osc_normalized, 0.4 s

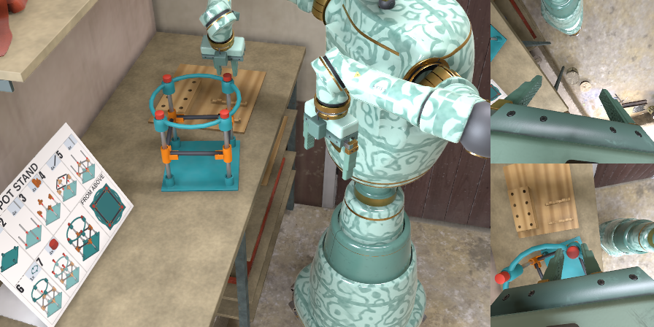R 337 -293 278, -17 -29 -94, -85 52 -1, 34. L 313 253 379, 0 0 -100, -23 97 0, 110. Base. Camera 807 1109 1228, -26 -71 -66, -93 37 -4

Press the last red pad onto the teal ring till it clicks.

[-0.007, -0.010, 0.028, 0.000, 0.000, 0.000, 0.38, 0.000, 0.000, 0.000, 0.000, 0.000, 0.000, -1.00, 0.000, 0.000, 0.000]
